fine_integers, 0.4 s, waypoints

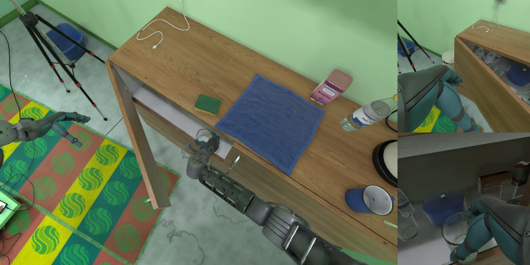R 513 -56 112, 62 22 -75, 32 -95 0, 70, tips 15 1 126, 21 86 126, 4 86 126, -12 81 122. L 496 408 338, -17 -58 -80, -97 -6 25, 96, tips 15 12 123, 21 -106 124, 4 -106 125, -13 -107 122. Base. Camera 216 -4 962, 36 -3 -93, -7 -100 0
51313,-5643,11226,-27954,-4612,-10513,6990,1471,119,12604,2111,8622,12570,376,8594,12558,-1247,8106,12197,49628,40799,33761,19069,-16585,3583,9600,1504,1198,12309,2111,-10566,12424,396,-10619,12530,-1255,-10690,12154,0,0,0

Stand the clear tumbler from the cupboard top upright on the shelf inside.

55655,-9457,8789,-28732,-2383,-10848,5439,1527,3458,12596,2036,5971,12162,410,6983,12223,-1194,7869,12212,49659,40799,33795,19066,-16584,3581,9600,1502,1198,12309,2111,-10566,12424,396,-10619,12530,-1256,-10691,12154,-6,8,-4
